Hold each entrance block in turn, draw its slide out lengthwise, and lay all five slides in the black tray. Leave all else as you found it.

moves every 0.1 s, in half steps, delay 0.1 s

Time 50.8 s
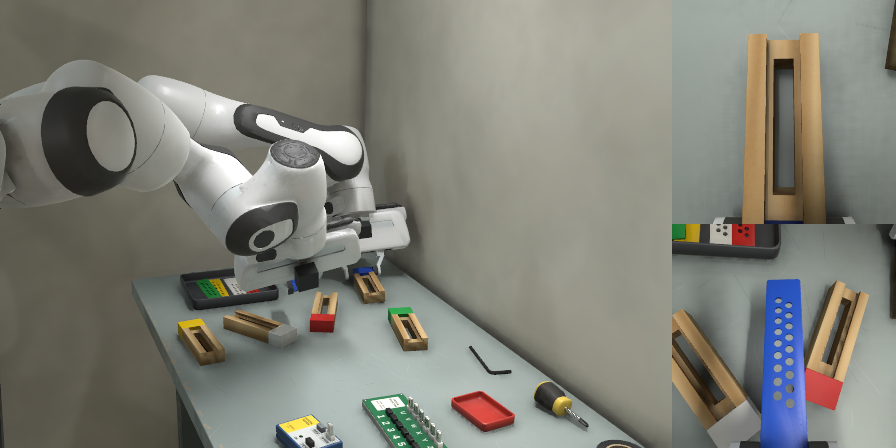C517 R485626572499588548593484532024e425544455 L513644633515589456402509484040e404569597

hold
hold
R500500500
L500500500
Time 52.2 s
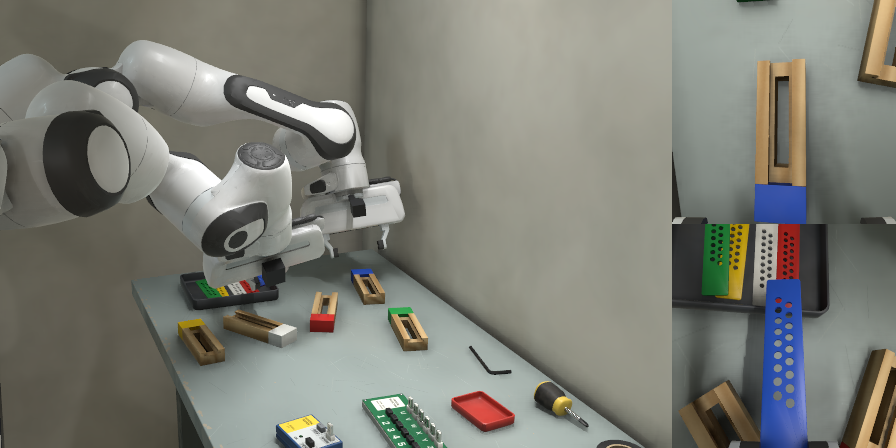C517 R469629585496587549591482538024e421552460 L510631633520592466403515483080e399550593

R412518571508486507500 L461456478521498495500
R415522568509486510500 L475470481514498496500
R431522559509488510500 L488484492507500498500
R456522540507490509500 L496496499504500501500
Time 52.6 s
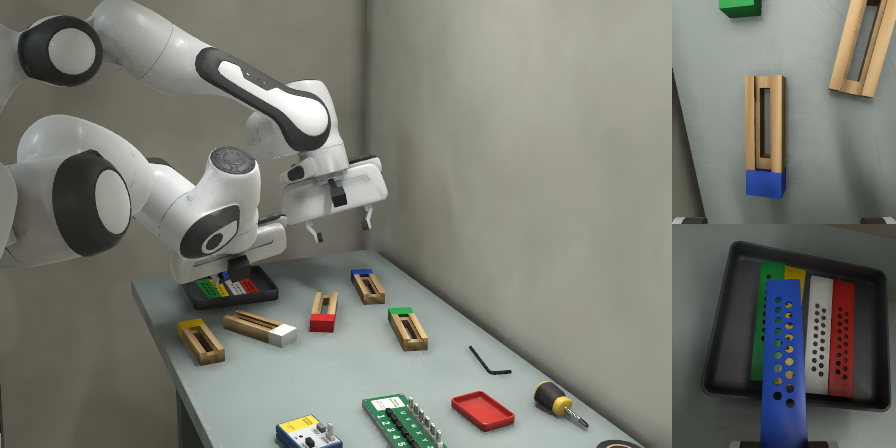C517 R450632600487584552587485546024e419565465 L503621628527594480404523483080e391532586

R475516523506494506500
R492506510505498504500
hold
R500500500 L500500500
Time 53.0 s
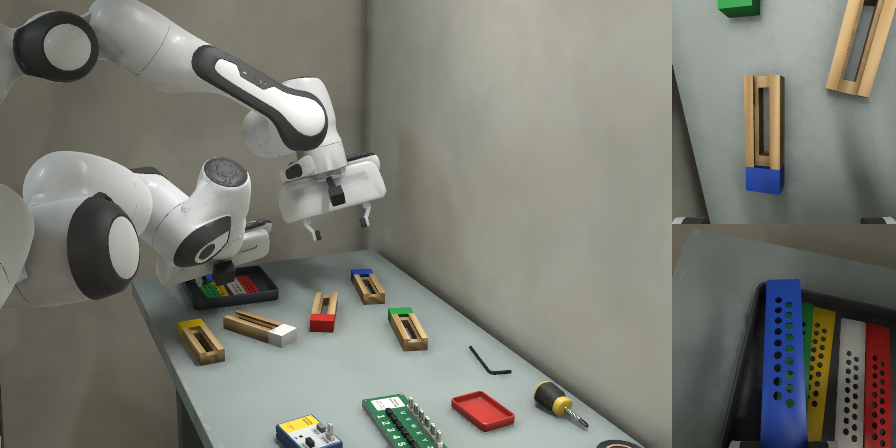C517 R444636606481582554586487550024e420576467 L502620628526595482404523483080e390531585

hold
R500502500 L500500500
R500510500
R500520500
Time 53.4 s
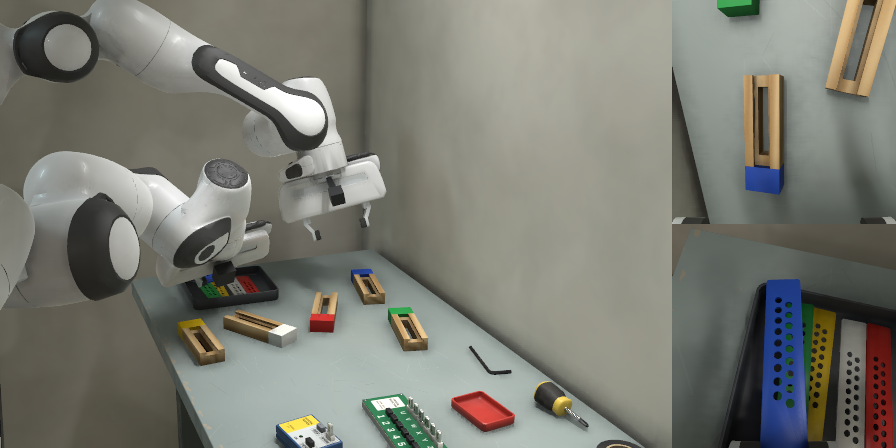C517 R444636606481581555586487550024e420576467 L502620628526595482404523483080e390531585

R500528500
R502530501
R500526500
R500518500502500501510
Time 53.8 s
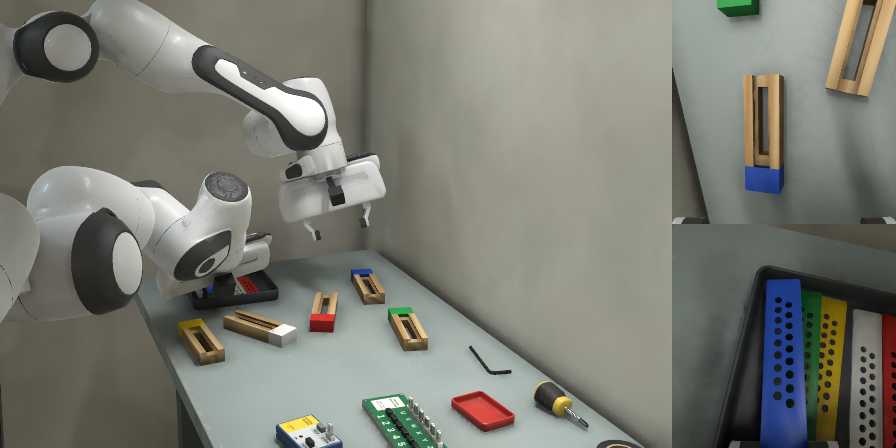C517 R444642606481582554586487550024e420580467 L502620628526595482404523483080e390531585

R500508500502500501506 L500500500
R503506499
hold
R500504500
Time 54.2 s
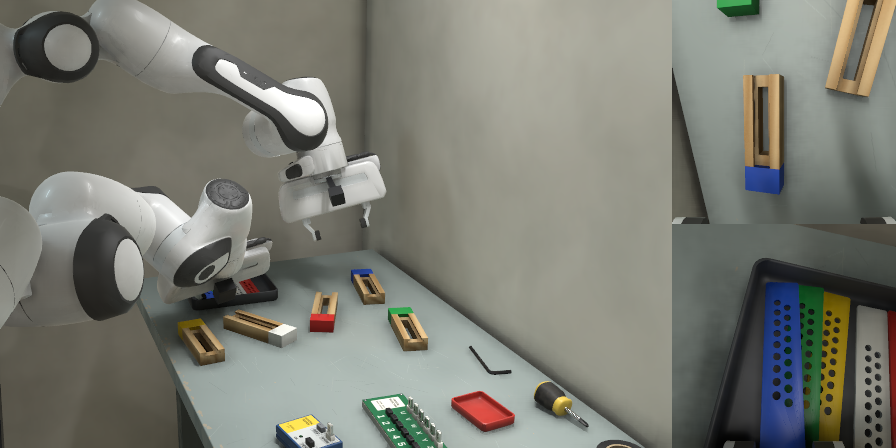C517 R444643606480581555586487550034e421581467 L502620628526595482404523483080e390531585

hold
hold
hold
hold
hold
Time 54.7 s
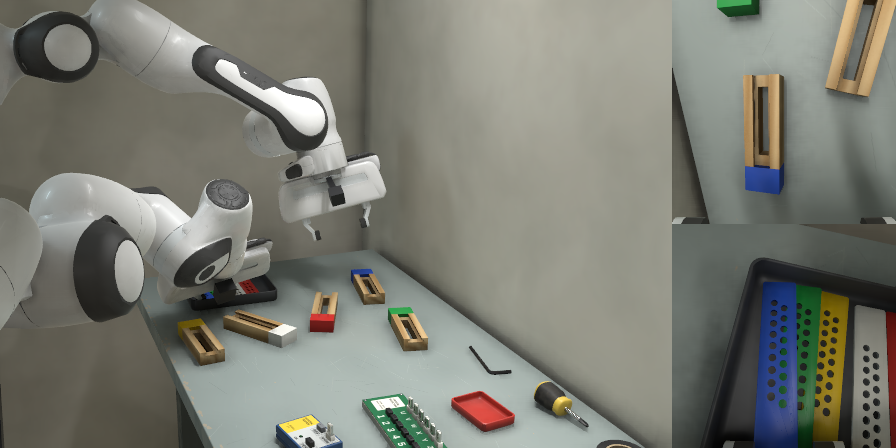C517 R444644606480581555586487550030e421582467 L502620628526595482404523483080e390531585

hold
hold
hold
R500496500
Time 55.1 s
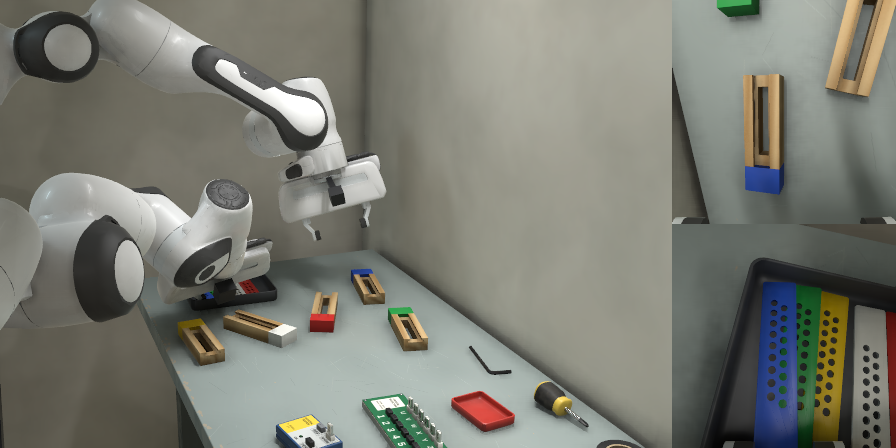C517 R444644606480581555586487550030e421582467 L502620628526595482404523483080e390531585

R500486500500498500540
R500468500500498500540
R499450496499500497540
R496432480498502493540
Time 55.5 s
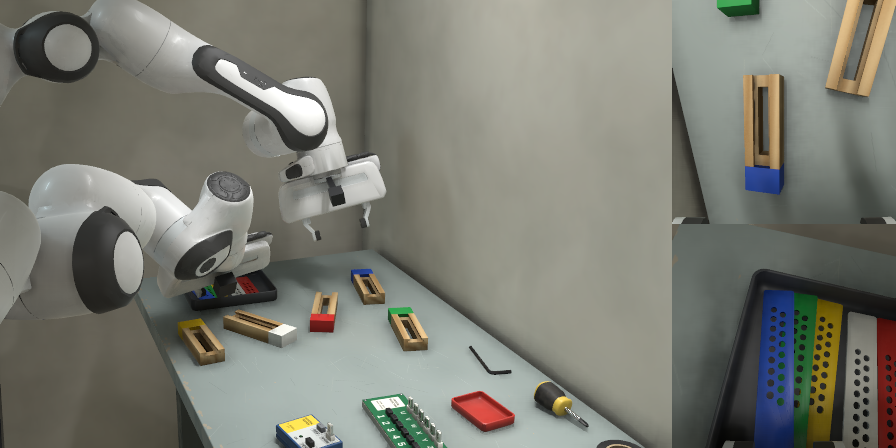C517 R444638605480581555585487550051e420576467 L502621628526595482404523483080e390531585

R494420464496504488529e462382482
R493426453496504488500
R492446451496504488500
R499466461494504492500
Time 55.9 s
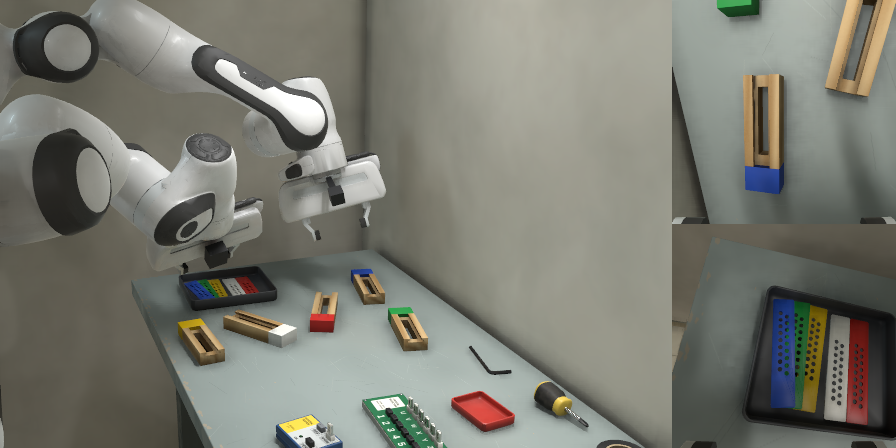C517 R442624598487583554585481549077e414557463 L502620628526595482404523483080e390531585

R495478479496502494500
R499492491
hold
hold
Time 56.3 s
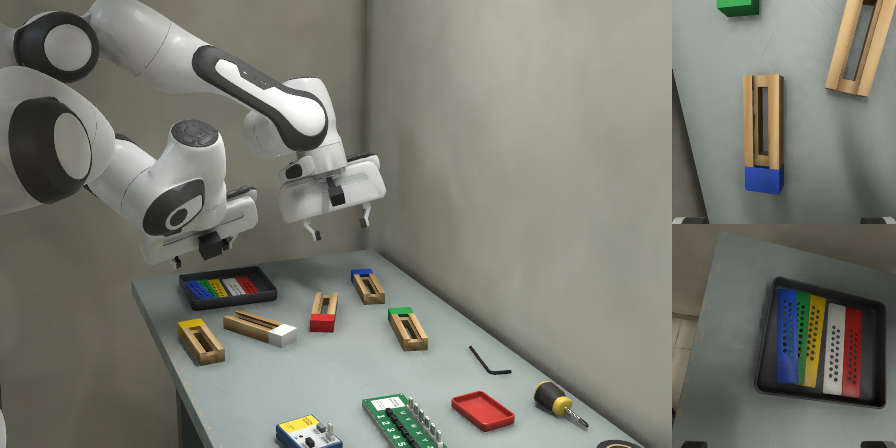C517 R442620593491584553585479548080e411548460 L502621628526595482404523483080e390531585

hold
hold
hold
hold
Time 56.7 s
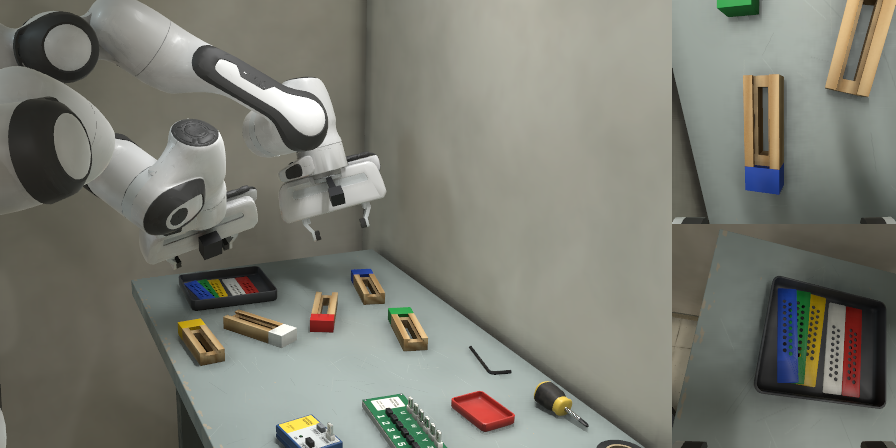C517 R442620593491585553585479548080e411548460 L502621628526595482404523483080e390531585

hold
hold
hold
hold
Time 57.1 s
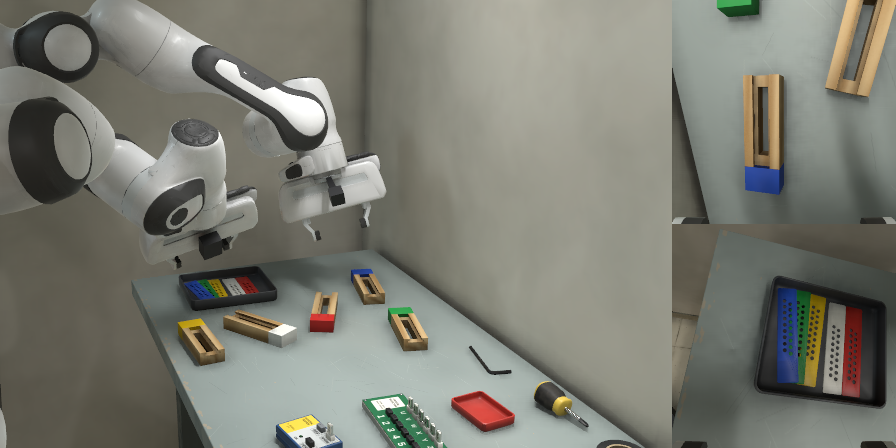C517 R442620593491585553585479548080e411548460 L502621628526595482404523483080e390531585

done
